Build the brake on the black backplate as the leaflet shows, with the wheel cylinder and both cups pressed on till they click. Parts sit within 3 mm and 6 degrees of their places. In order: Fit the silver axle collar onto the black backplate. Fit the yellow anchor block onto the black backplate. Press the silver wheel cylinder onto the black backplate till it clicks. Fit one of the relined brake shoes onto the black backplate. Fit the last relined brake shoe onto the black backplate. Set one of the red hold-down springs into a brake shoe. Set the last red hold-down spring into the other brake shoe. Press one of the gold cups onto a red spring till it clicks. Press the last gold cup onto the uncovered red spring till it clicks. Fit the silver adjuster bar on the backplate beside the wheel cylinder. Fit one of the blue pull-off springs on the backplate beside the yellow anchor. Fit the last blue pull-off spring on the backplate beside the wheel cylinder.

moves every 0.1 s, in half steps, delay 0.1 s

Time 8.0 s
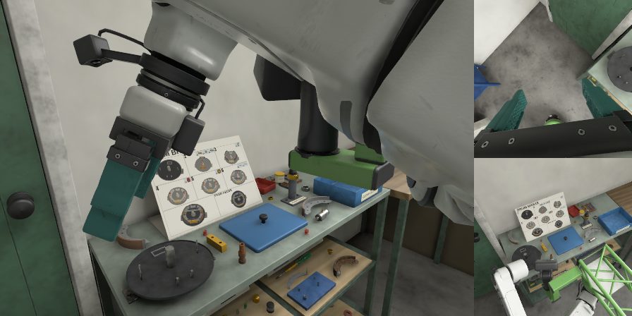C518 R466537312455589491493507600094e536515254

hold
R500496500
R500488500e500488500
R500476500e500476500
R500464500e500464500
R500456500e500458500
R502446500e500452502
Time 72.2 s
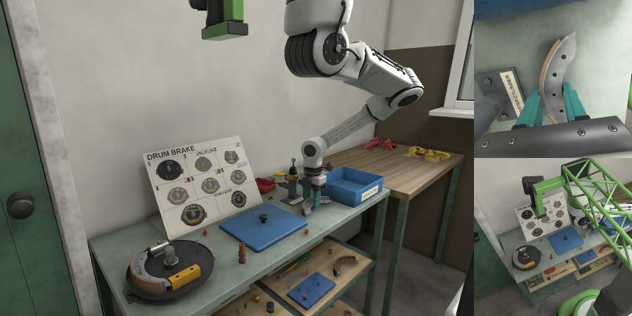C518 R570628489501600501563500423033e623515456

hold
hold
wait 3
R495474497500498500500
R488448491500494500500
R474442479500478500500
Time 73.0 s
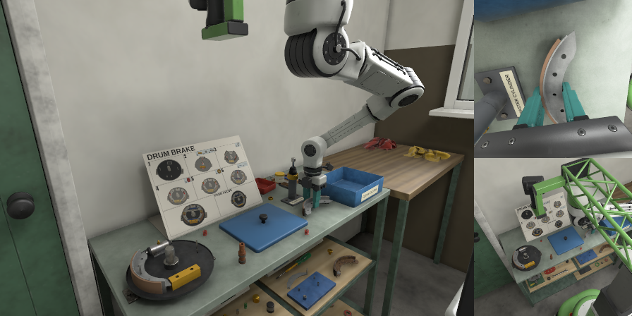C518 R569626489501600501564500423033e623514456

R464452471500460500500
R456462467500446500500
R456468467500440500500
R454474467498438500500
R454478467498438500500
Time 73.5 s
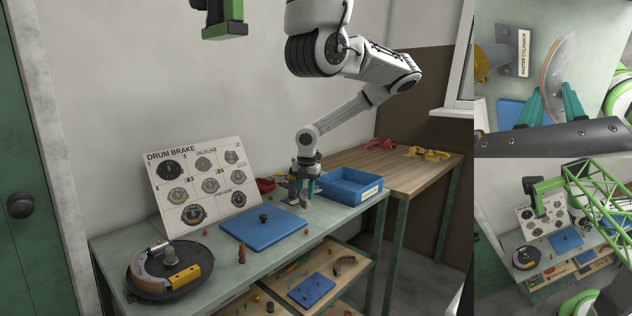C518 R560615482501600502587500451033e622504462

R456482467500436500500
R457484465500436500500
R455488465500438500500
R455492465498438500500
R454492467498438500500e446490555
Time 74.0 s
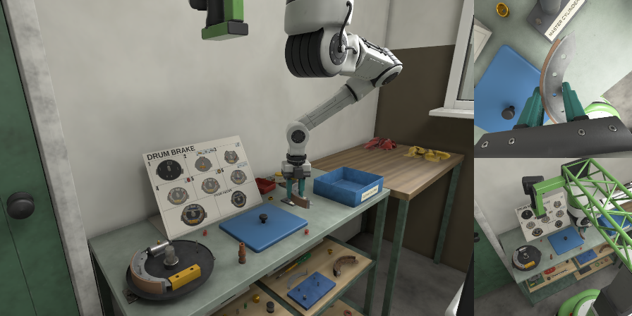C518 R548611473500600502600500507033e613500474

R456492467500436502500e454504538
R457492465500436502500e460514530
R455492465500438500500e452514536
R454492467500438500500
R455490465500438500500
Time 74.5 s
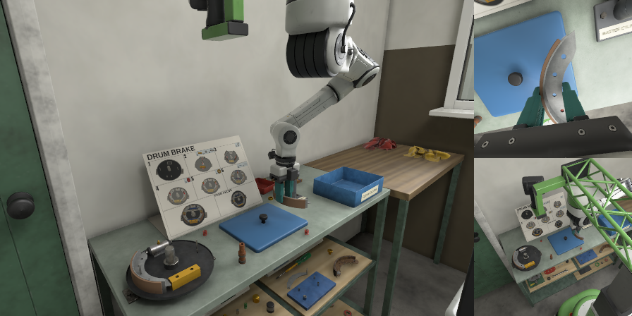C518 R537609464499600501579500561033e600501485

R457490465500438500500
R455490465500436500500
R456490467500436500500
R457488465500438500500
R457490465500438500500e398496531
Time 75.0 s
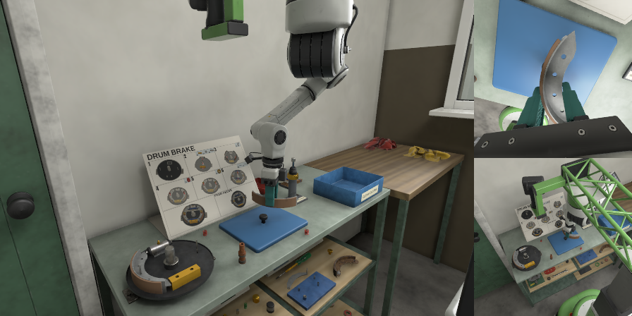C518 R525607455498600501532500595033e579501497

R455490465500436500500e393494528
R454490467500436500500e392488524
R456490467500438500500e390490513
R457492465500438500500
R457494465500438500500
